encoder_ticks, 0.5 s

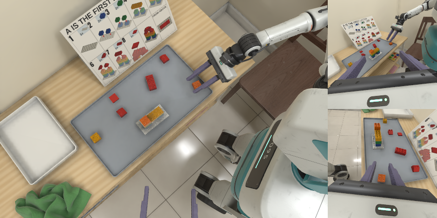R joints 32 77 -54 129 -105 34 -10, 415 -172 81, 41 60 -69, 83 -56 0, 46. L joints -18 33 48 141 111 -90 145, 303 221 243, 41 -82 -41, -89 -46 2, 128. Torso joints 336. Camera 357 168 1029, 11 -20 -97, -86 -50 0
2415,2927,1429,3515,858,2439,1931,46,1844,2421,2597,3647,3310,1022,3693,128,336

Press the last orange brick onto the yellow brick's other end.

2366,2979,1408,3501,886,2363,1874,46,1844,2422,2597,3648,3309,1022,3694,128,336
